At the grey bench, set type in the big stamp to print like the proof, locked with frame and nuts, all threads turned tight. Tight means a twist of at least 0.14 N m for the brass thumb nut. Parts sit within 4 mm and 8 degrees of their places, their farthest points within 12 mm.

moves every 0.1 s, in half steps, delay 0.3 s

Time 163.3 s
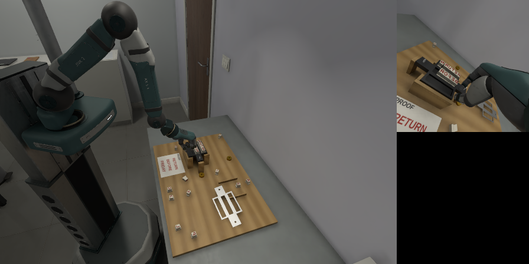C538 R491658424507600501597493522000t515536624i516558625m506543573e443521411

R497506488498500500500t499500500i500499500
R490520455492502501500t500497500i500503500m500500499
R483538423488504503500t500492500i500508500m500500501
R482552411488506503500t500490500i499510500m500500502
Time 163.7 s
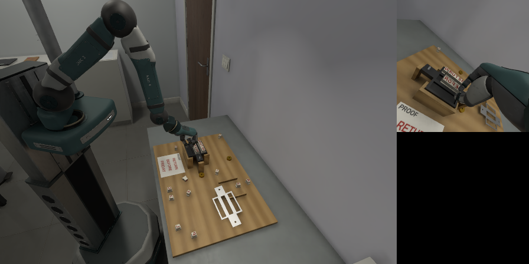C538 R491658426507600501597493522000t515536624i516558625m506543573e443521411

R482558415488506503500
R483558425488506503500
R486554433490504503500
R489548443492504501500
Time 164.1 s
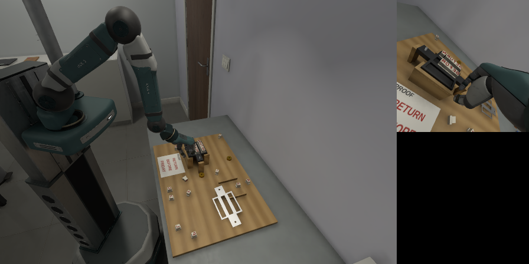C538 R487667410505600493598497519011t515528624i516566625m506543574e449528403

R492538455494504501500
R501526472
R507518485
hold
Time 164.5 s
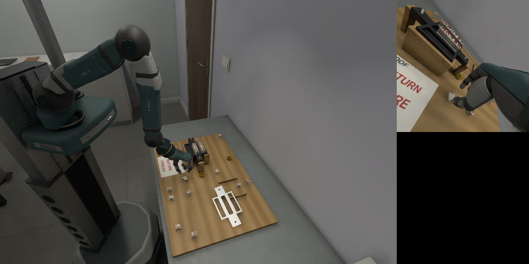C538 R485678397503599487599499516015t515526624i515568625m506543575e455538395

R502502498500500500500
hold
hold
R501500506486480497500
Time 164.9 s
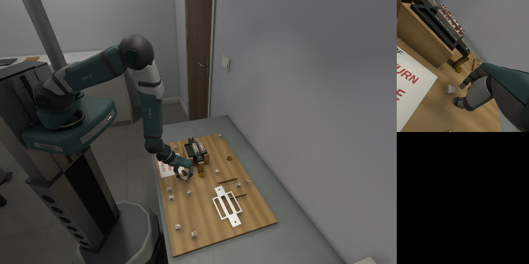C538 R485681395502599486599500516015t515526624i515568625m506543575e456540394

R501502512471460493500
R500504516465452487500
R497504514464452483500
R497506514464454479500
R497506512466458477500
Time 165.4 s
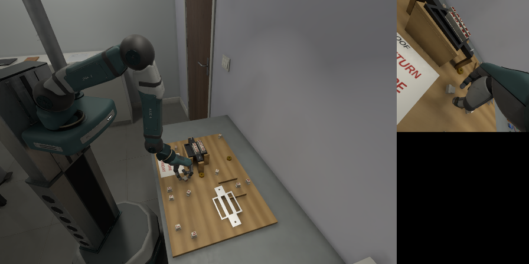C538 R486681396510596474594500534015t515526624i515568625m506543575e457542397

R497514508479474486500
R498520502491490495500
R500522500
R500522500t500505500i500496500
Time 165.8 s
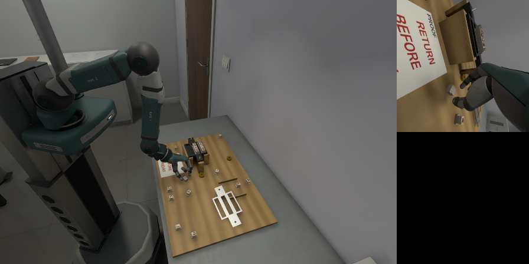C538 R486682398534584458579499562015t515526624i515568625m506543575e459549400

R500514500t500511500i501490500
hold
Rt500501500i500499500m500500499
Rt501500500i500501500m500500498
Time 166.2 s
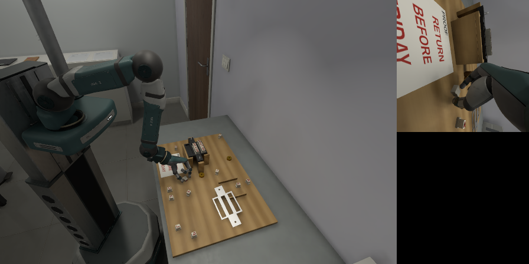C538 R486686398535583457578500563012t515528624i515566625m506543574e461553400

Ri500500499
Rt500503500i500497500m500500498
hold
Rt500503499i500498500
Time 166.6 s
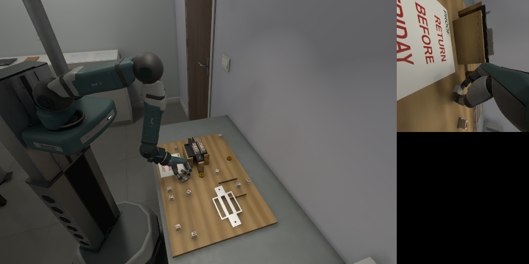C538 R486687398535583457578500563006t515532624i516563625m506544573e461553400

Ri500497499m500500499
hold
R496498500i500498499
R483490508498496498500
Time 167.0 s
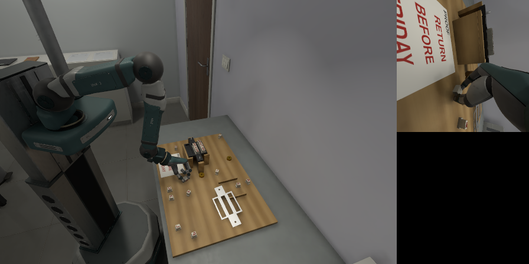C538 R486687398535583457578500563005t515533625i516562626m506544572e461553400

R467484513498494498500
R469492511498494498500
R480506506498496500500
R490512503
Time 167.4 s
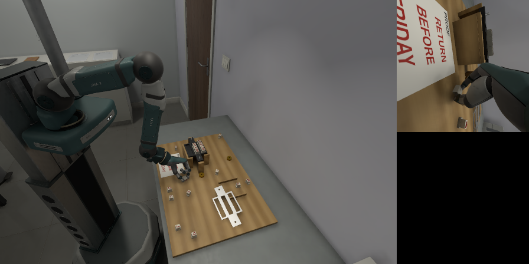C538 R484685399536583457577500564005t515533624i515562625m506544571e460552402

R496510502502502502500
R500504500515516511500
R504500500530534521500
R506496497538544525500
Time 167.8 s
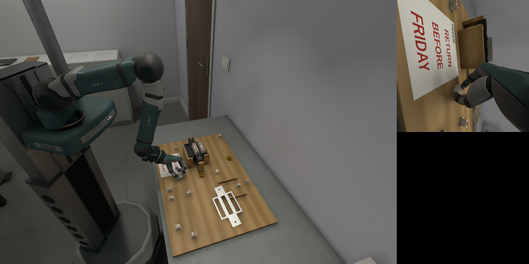C538 R480686400537582457575500566005t515533624i515562625m506544571e461554403

R506496497538548523500
R504498498538550517500
R504498496537552513500
R502500496537552509500
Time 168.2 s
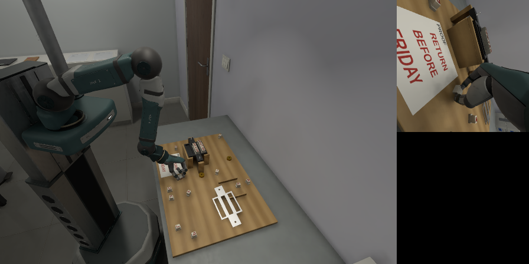C538 R480686400516594470589500545005t515533624i515562625m506544571e459548400

R502500496537552505500
R501500494536554501500
R499500494538554496500
R497502494537552492500
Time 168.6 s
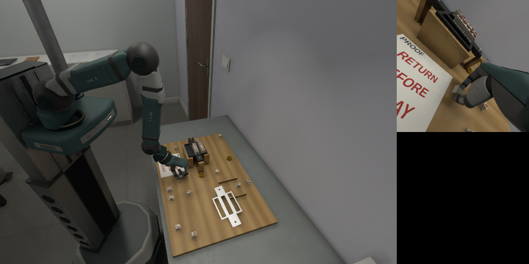C538 R480686401501600494600500509005t515533624i515562625m506544571e458546397

R496502496537550488500
R496504496539550484500
R494504497540548480500
R494506497540544476500
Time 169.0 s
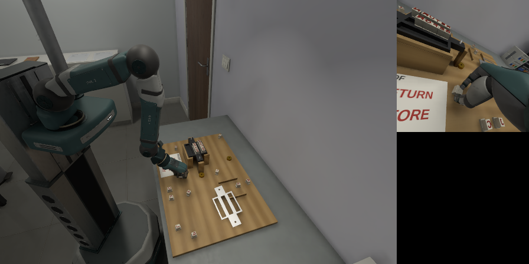C538 R480686401507598521595500470005t515533624i515562625m506544571e460549395

R496506496538538472500t500501500
R498506498524524482500i500499500
Rt500499500i500501500
R502502500502502498500t500496500i500503500
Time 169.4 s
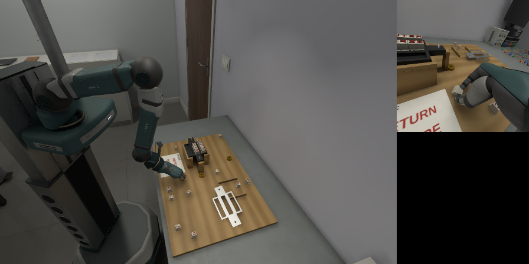C538 R480686401531585541580500440005t515533624i515562625m506544571e462560393

Rt500494500i500505500
Rt500490500i500508500m500500501
Rt500489500i500505500m500500502
Rt500490500
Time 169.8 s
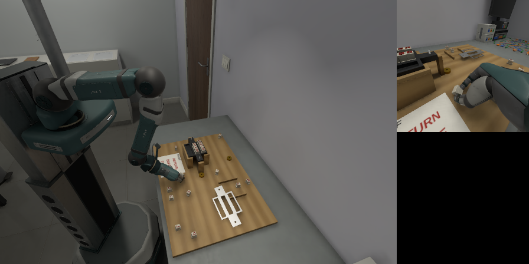C538 R480687401539580545575500434007t515532624i515564625m506544571e463562393

R498498498t500493501m500500502
R491482493
R483468488500504500500t500500501
R480474484500504500500t500504500
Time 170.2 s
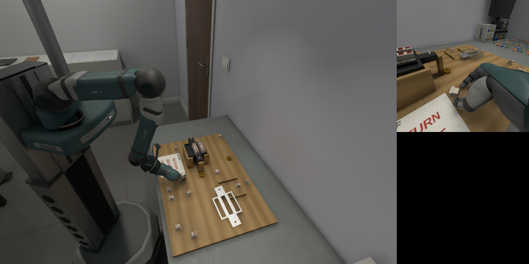C538 R480687401539580545575500434020t515522624i516570625m506544573e463562393

R480488484498504500500
R485496487
R485498489500504500500
R489500491t500501500
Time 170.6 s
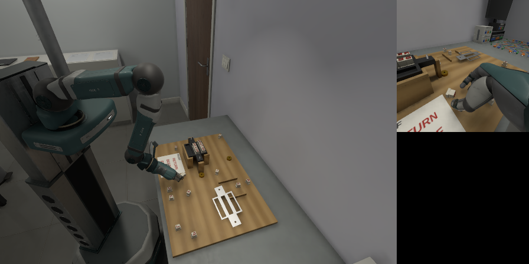C538 R476682398540580544574500432021t515521625i515570625m506543574e462559390

R493500495500502500500
R496500496
hold
hold
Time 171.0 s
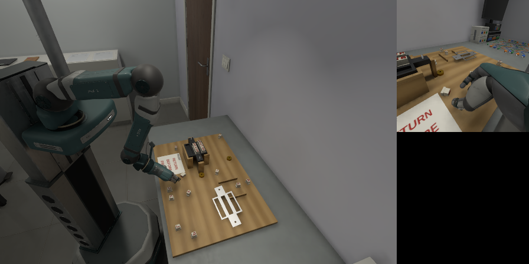C538 R474682396541580543572500431019t515523625i515570625m506543574e462559388

hold
R530500525502492498500t500503500i500499500
R554502545502488496500m500500499
R544510536502490498500m499500500
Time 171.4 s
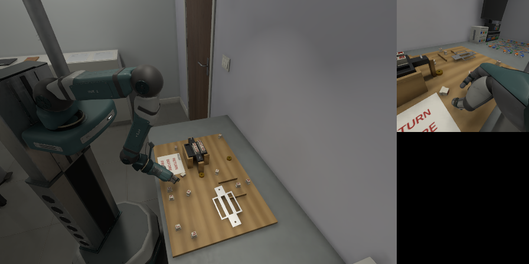C538 R473682396541580543572500431019t515523625i515570625m506543574e462559388

R517518512i500498500m500500499
R502522500t500499500i500499500m500500501
R498522498
hold
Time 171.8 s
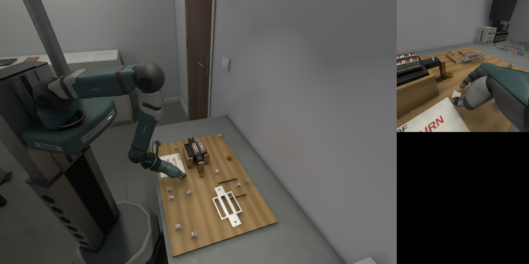C538 R481684403540580546576499435015t516526625i516569625m506543573e462560394

R500504500
hold
Rt499511500i500489500
Rt500502500i500499500m500500499
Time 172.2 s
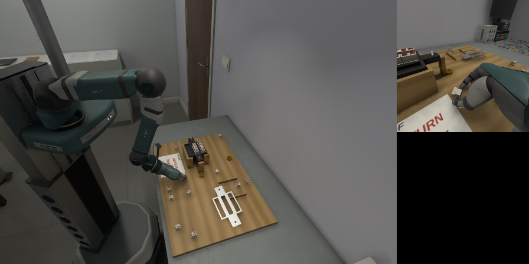C538 R481687402540579546576499435016t516525624i516568625m506543574e463563394

Rt500504499i500498499m500500498
Rt500504499i500498499
Rm500500498
hold
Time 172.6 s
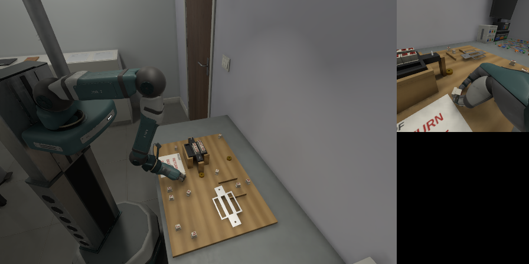C538 R481687402540579546576499435010t516529625i516564625m506543573e463563394

hold
hold
hold
hold
R502482502483486510500
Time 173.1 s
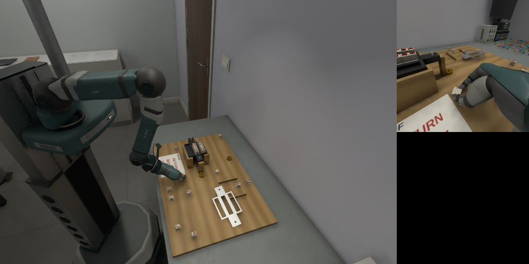C538 R481687402540579546576499435006t516532624i516562625m506543571e463563394

R504468502468470519500
R506472501462462522500
R504486502460458520500
R504494502459454518500
R504496502461452514500
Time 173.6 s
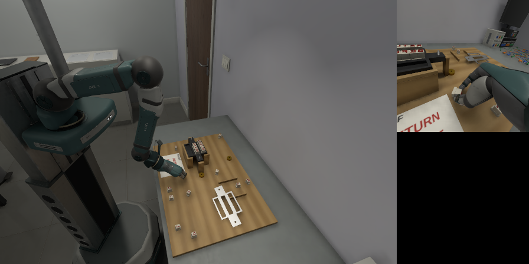C538 R481683402524590536586497450006t516532624i515562625m506543571e460551395

R502498504461452508500
R500498504462450504500
R498498504462450500500
R498498504461450496500
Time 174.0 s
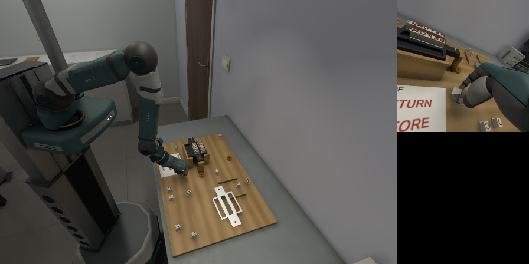C538 R481682402506599512599496483006t516532624i515562625m506543571e458544396

R496500502463452491500
R494502503463452489500
R494502503462454485500
R492502503462454479500
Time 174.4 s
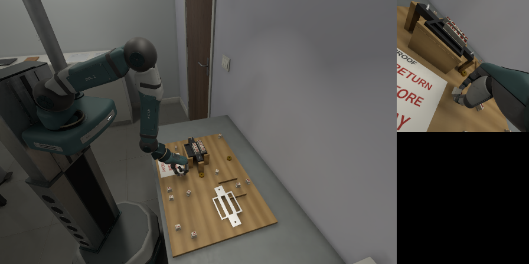C538 R481682401509599486598494521006t516532624i515562625m506543571e457543399

R490502501462458475500
R490504501461462474500
R492504501470470477500
R496506500478480480500
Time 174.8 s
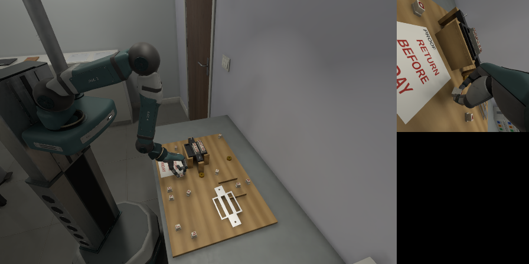C538 R480682401530589465584492553006t516532624i515562625m506543571e459549401

R498508498484486483500
R498512498487490487500
R496514500491494491500
R498516500495496494500i500499500
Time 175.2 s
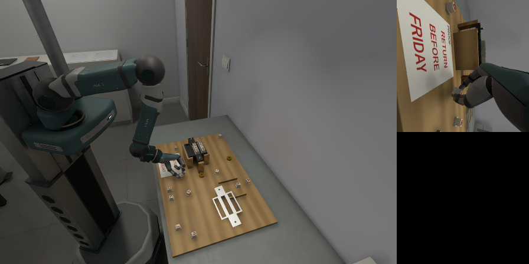C538 R480683400549576457573492568006t516532624i515562625m506543571e462558403

Rt500501500
Rt500499500i500501500
R500500500500500500500t500496500i500503500
Rt500494500i500506500
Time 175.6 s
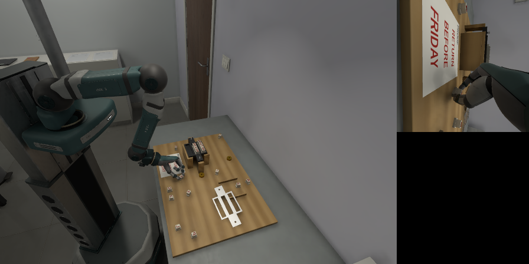C538 R480685400554571455570491571006t516532624i515562625m506543571e463564404

Rt500493500i500506500m500500501
Rm500500502
hold
R500496500m500500502
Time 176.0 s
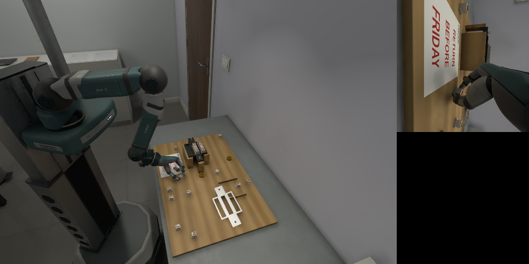C538 R480685400554571455570491571014t516527624i516567625m506543572e463564404

R502480498509508509500t500499500
R504466496520518522500
R503470492531528529500
R503484490535536531500i500501500
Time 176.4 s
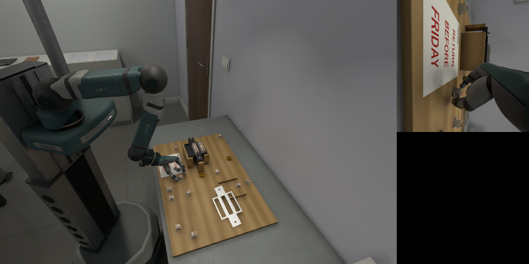C538 R480684400552573456571491569017t515524624i516569625m506543574e462561403

R505492489537542531500
R505494487539544526500
R503494488538548521500
R503496488536548517500
